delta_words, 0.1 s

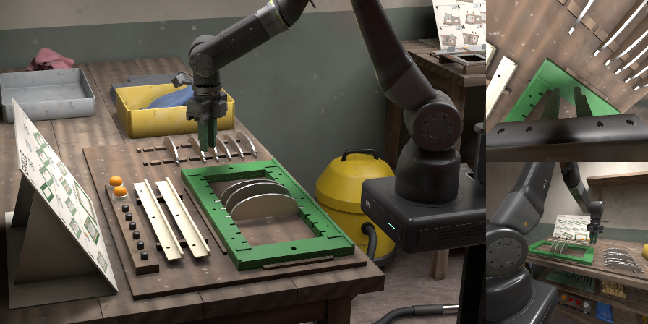R -82 669 1831, 0 100 0, 51 0 86, 23. Base. Camera 1625, 0 36 93, 100 0 0

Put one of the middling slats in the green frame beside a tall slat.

R left 21 down 2 away 30 cw 9 B500500500
